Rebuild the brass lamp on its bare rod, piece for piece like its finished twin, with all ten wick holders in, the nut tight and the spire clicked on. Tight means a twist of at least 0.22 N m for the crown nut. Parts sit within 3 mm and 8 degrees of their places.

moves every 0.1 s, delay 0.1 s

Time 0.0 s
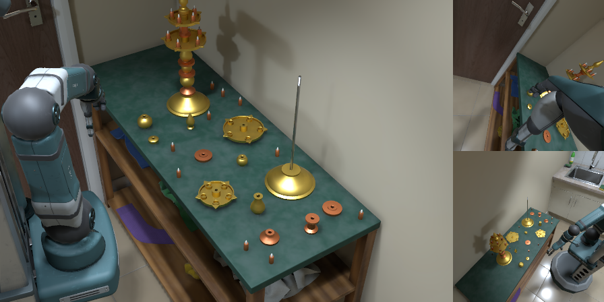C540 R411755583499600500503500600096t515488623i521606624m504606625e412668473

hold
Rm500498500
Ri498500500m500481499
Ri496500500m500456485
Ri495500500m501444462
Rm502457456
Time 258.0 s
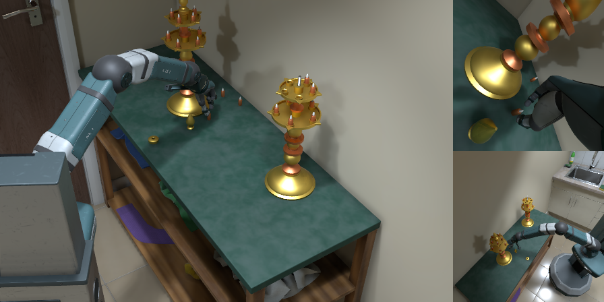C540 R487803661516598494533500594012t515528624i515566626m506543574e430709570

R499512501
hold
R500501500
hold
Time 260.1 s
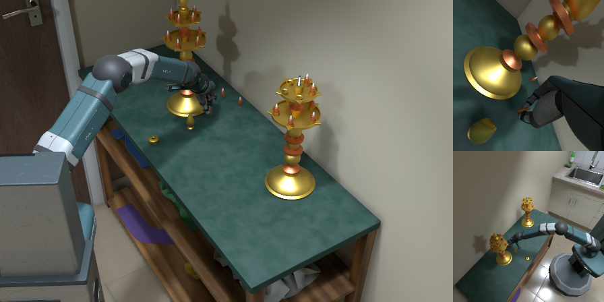C540 R487801661516599494534500594000t515535624i517557626m507544568e430709570

R518457479500504500500
R521457476500505500500m500500497
R522458474499505500500
R523458473499505500500
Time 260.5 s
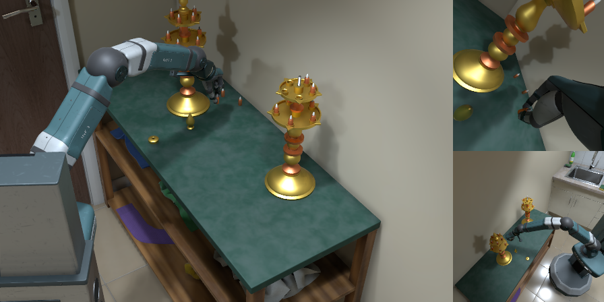C540 R494783652516598494540499592000t515535624i516557626m507544565e429699562

R524458473500506500500m500501498
R524459472500506500500
R524459472499506500500
R525459472499506500500
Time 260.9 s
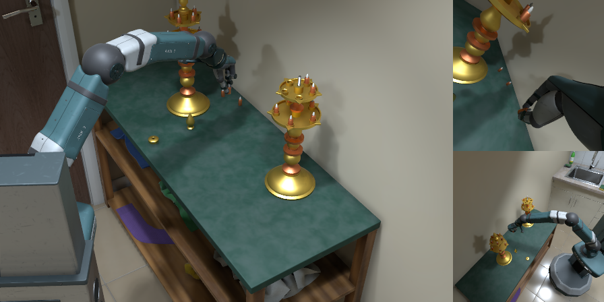C540 R503768642516598492546500589001t515535624i516557626m507545563e429691553

R525459472500506500500
R525460471500506500500
R525460470500506500500
R525461470499506500500
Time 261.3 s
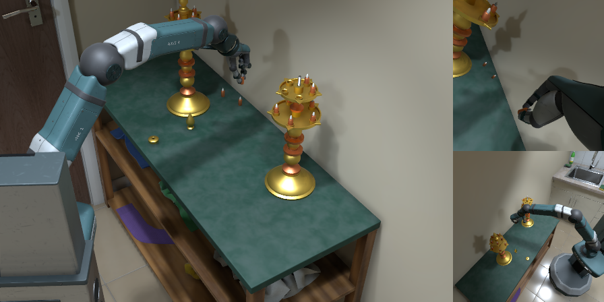C540 R514748629515598491554500584001t515535624i516557626m507545562e430687546

R526462470500506500500
R527463469500507500500
R527464467500507500500
R528467466499507500500t501513496i502486495
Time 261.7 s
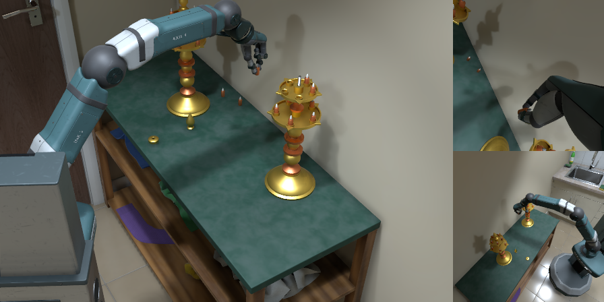C540 R524732616514599490562500578001t515535624i516557626m507545562e432686542

R529470465499507500500t501512496i502487495
R530474464500508500500t501507498i502492497
R530478464500508500500t501508498i502491497
R526487468500506500500t501509498i502490497
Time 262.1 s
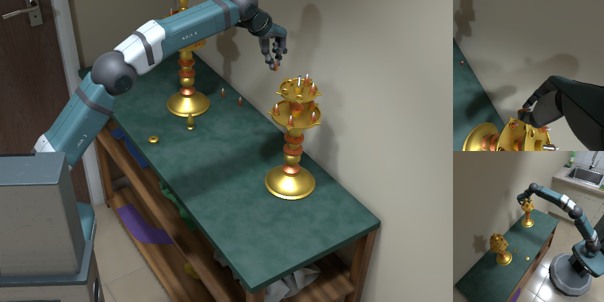C540 R534721603512599488569500572001t515534624i516557626m507545562e438688539

R521496474500505500500t501510497
R514503483500503500500t501511497i501488496
R508508490
R504508495
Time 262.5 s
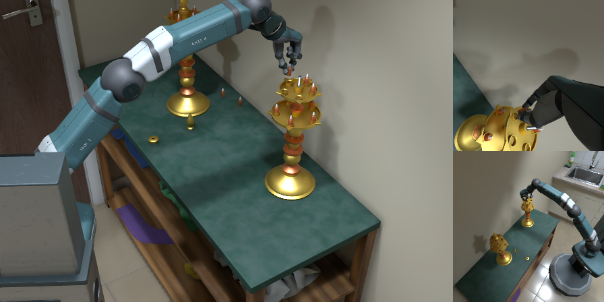C540 R543718593511599487575500566001t515534624i516557626m507545562e443692536

R502504497500500500500
hold
hold
hold
R499503500
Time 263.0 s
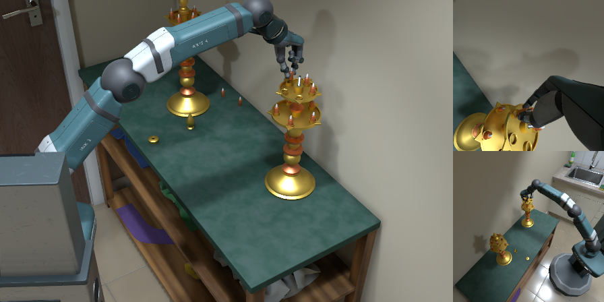C540 R544720591511598487575500566001t515534624i516557626m507545562e444691536

R499507500
R499507500
R499504500
R500503500
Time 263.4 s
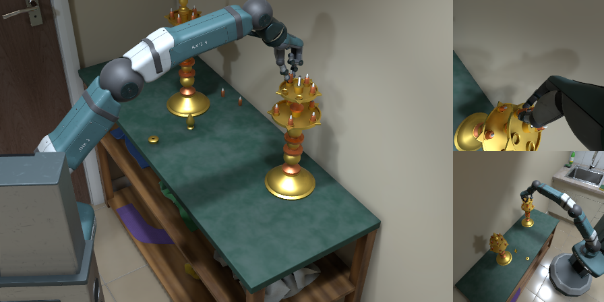C540 R544722591511598487575500566001t515534624i516557626m507545562e443690535

R500503500
hold
hold
hold
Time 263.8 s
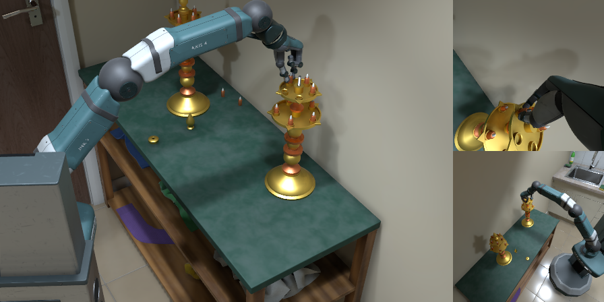C540 R544724591511598487575500566001t515534624i516557626m507545562e442690535

R500502500
R500503500
R498502498
R496501497
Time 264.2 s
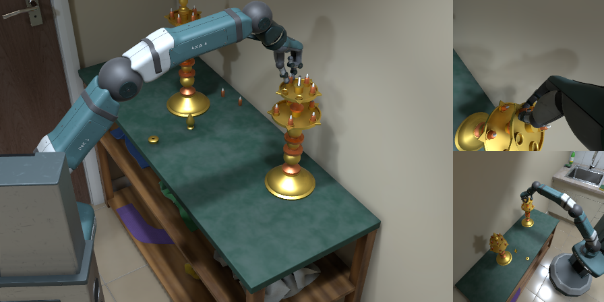C540 R544725591511598487575501566001t515534624i516557626m507545562e442690535

R495500496
R496500497
R498500498500500500500
hold
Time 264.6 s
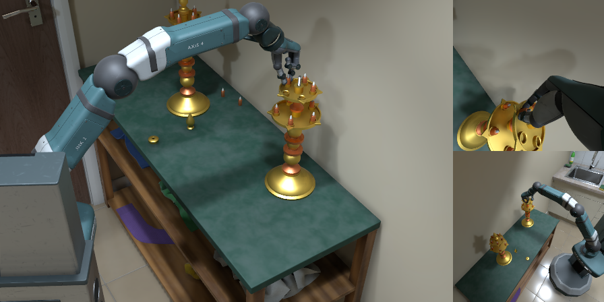C540 R542725590511598487575500566001t515534624i516557626m507545562e440687534

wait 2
Rt501506498i501494498
Rt500501500i500499500
Rt500498500i500502500
Rt500496500i499504500
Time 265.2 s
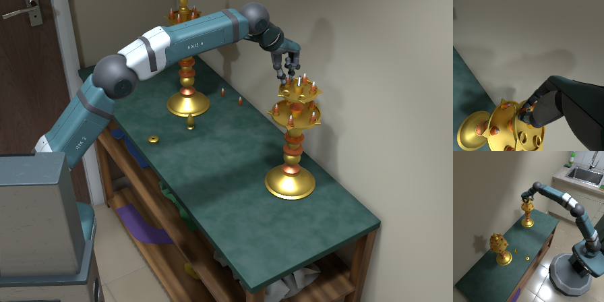C540 R542725590511598487575500566002t515534625i516557626m507545562e440687534

Rt500492500i499509499m500500502
Ri499510499m500499507
Rt500497500i499506500m500499505
Ri500501500m500499508
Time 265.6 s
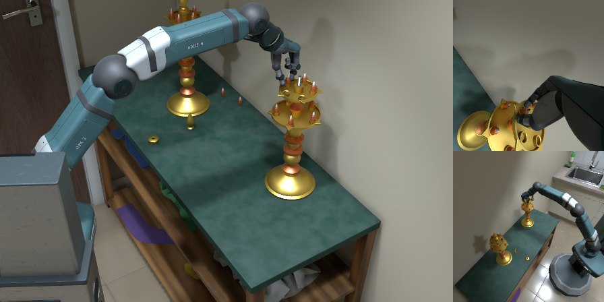C540 R542725590511598487575500566010t515529625i515563626m507545563e440687534

R499494501501501500500
R497485504502501500500t500501500m499500505
R495483509503502500500
R493490515506504500500m500500502
